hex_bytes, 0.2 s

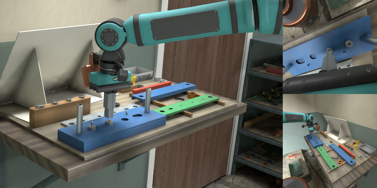R -63 418 1164, 0 100 0, -79 0 -61, 0. Base. Camera 493, 2 29 96, 100 -7 0

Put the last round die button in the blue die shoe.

7456F76F9800800800FFF800800800
